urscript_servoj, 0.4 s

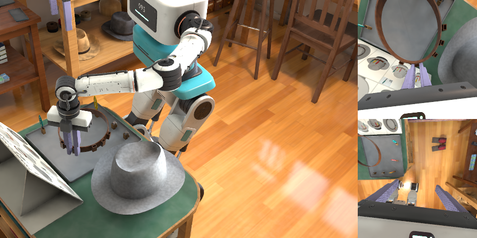R joints 131 33 -103 96 -56 97 -119, 417 -143 356, 0 0 -100, 0 -100 0, 128. L joints 95 39 -102 65 97 -83 -107, 584 307 126, 1 0 -100, -73 68 -1, 14. Torso joints 320. Base. Camera 910 1291 1164, -46 -60 -66, -83 56 7
servoj([2.2779, 0.5776, -1.7934, 1.6707, -0.9710, 1.6934, -2.0778]) # right
rq_move(0) # right
servoj([1.6608, 0.6733, -1.7731, 1.1406, 1.6890, -1.4572, -1.8705]) # left
rq_move(226) # left
set_torso([0.320])
set_base([0.000, 0.000, 0.0000])

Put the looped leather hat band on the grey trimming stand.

servoj([2.2806, 0.5759, -1.7920, 1.6667, -0.9691, 1.6974, -2.0788]) # right
servoj([1.8375, 0.9349, -1.8037, 1.4189, 1.7276, -1.5786, -1.3324]) # left
rq_move(254) # left
set_torso([0.318])
set_base([0.000, 0.000, 0.0001])
